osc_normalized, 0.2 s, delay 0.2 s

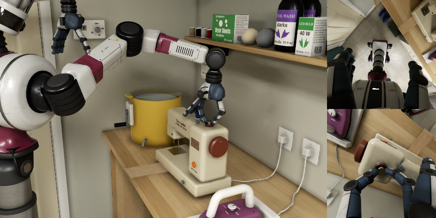R 467 -569 1156, 1 6 -100, 19 98 6, 14, tips 0 -17 144, 23 94 137, 0 15 146, -23 94 137. L 389 -14 1398, 0 0 -100, 0 -100 0, 126, tips 0 76 145, 23 -74 147, 0 -74 147, -23 -74 147. Camera -707 -878 1561, 88 37 -29, 39 -92 0

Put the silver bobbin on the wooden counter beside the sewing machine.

[0.000, -0.001, 0.033, 0.000, 0.000, 0.000, 0.99, 0.000, 0.000, 0.000, 0.000, -0.027, 0.017, 0.000, 0.000, 0.000, 0.000, -0.027, 0.017, 0.000, 0.000, 0.000, 0.000, 0.000, 0.000, -1.00, 0.000, 0.000, 0.000, 0.000, 0.000, 0.000, 0.000, 0.000, 0.000, 0.000, 0.000, 0.000]
